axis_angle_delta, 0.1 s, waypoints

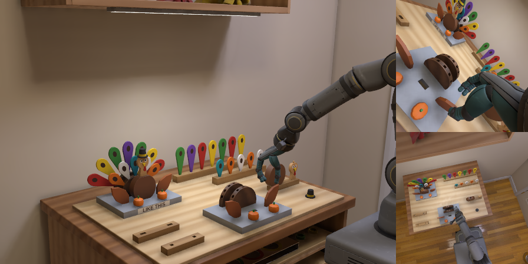R 447 92 995, -13 -2 -99, 99 9 -13, 38, tips 13 14 104, 18 64 105, 4 65 105. Base. Camera -438 1145 1464, 74 -63 -23, -65 -76 2

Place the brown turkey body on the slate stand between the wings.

position: 5.5 -7.7 4.9; rotation: 0.05 0.48 0.87 0.4; thumb: 0.0 -0.1 0.0; index: 0.0 0.1 0.0; middle: 0.0 0.1 -0.1
base: 0.0 -0.1 0.0
